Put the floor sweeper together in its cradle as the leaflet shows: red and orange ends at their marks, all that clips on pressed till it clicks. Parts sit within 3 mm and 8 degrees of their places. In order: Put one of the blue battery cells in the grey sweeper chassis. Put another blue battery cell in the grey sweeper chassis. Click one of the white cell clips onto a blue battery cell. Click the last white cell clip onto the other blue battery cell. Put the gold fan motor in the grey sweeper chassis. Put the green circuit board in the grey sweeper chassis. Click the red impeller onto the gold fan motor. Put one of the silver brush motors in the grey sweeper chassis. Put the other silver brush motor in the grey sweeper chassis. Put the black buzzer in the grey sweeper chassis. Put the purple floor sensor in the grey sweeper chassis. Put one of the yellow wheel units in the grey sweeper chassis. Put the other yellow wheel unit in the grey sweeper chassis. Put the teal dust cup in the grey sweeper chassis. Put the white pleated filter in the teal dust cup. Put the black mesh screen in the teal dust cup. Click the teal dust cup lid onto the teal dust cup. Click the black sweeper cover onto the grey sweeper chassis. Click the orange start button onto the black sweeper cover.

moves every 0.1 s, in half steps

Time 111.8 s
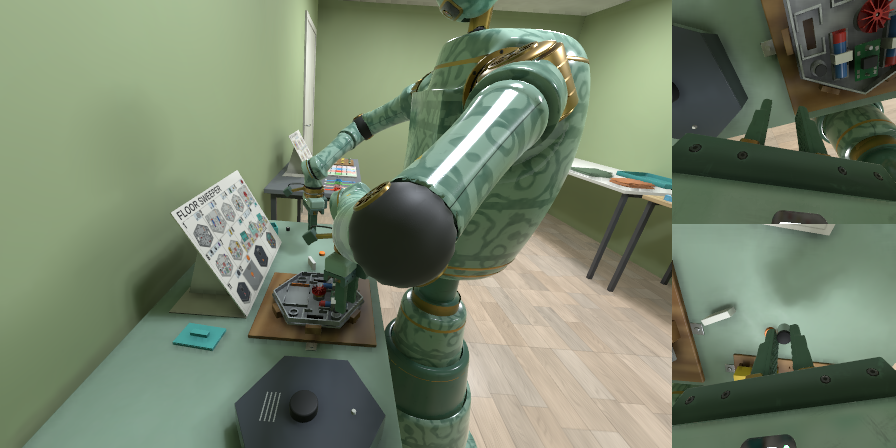C522 R487609489500600500467501594017e525524543 L512601380502600500551499586032e516527311

R547500381500490500500
R548500380499490498500
R548498380499490498500
R549500382500492500500
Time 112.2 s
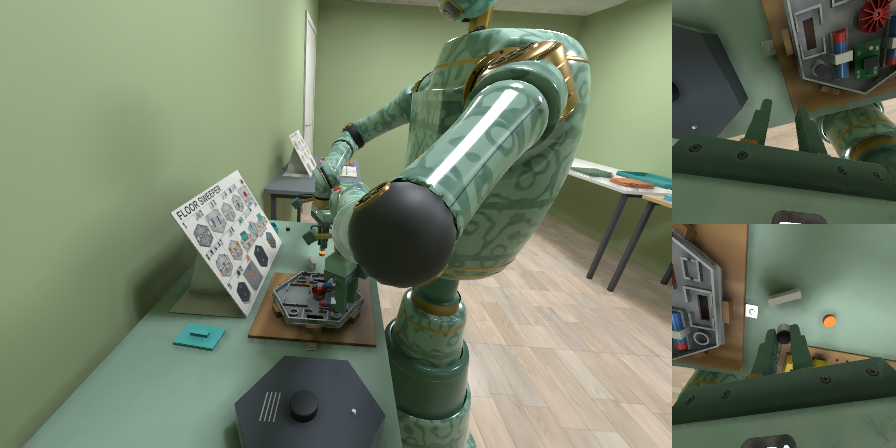C522 R498609463501600500460501592017e516532530 L512601380502600500551499586032e516527311

R548502383500492500500
R545506389500492500500
R539510406500492500500
R531516430498494501500
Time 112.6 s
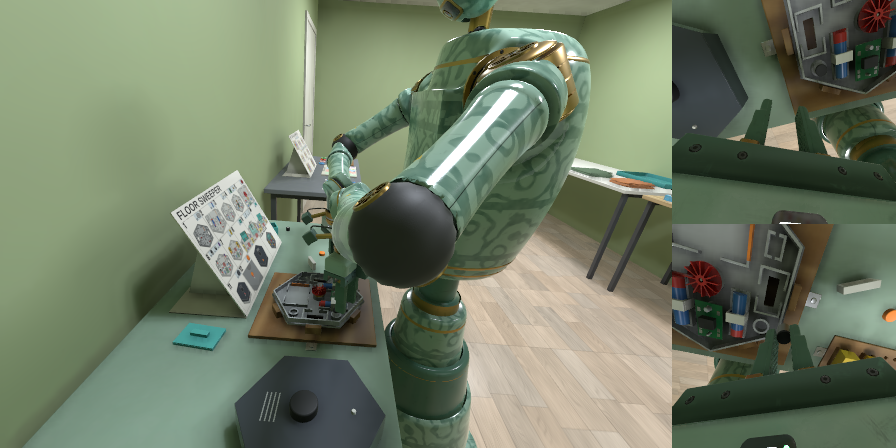C522 R507611440501600500455500589017e509539510 L512601380502600500551499586032e516527311

R518520455498496501500
R511516476
hold
hold
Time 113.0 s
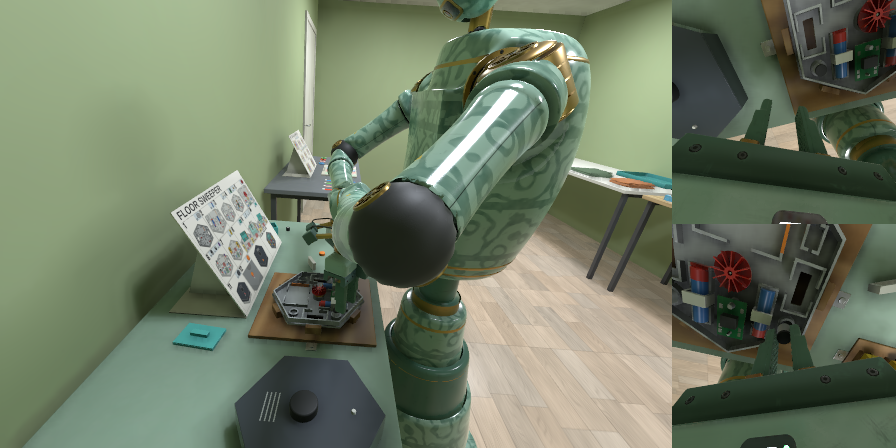C522 R510614434500600500453500588017e509542504 L512601380502600500551499586032e516527311

hold
R500500500
R500502500
R497506502
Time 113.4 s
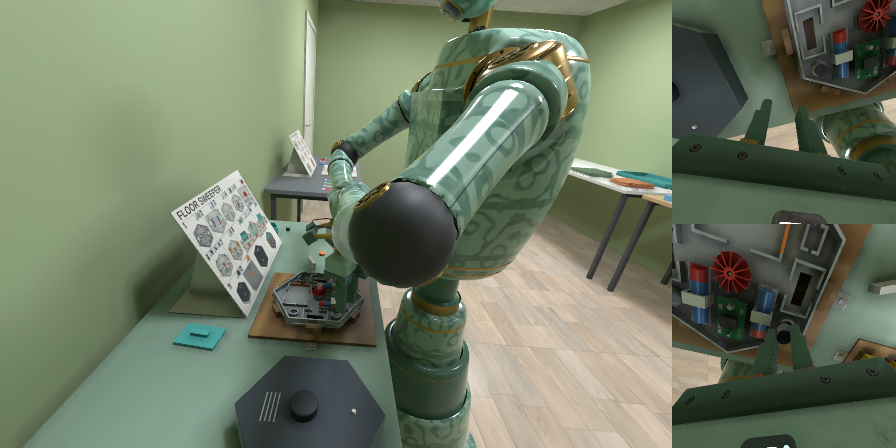C522 R510614434500600500453500588017e509542504 L512601380502600500551499586032e516527311

R496510505502500499500
R499508503
R504504502
hold
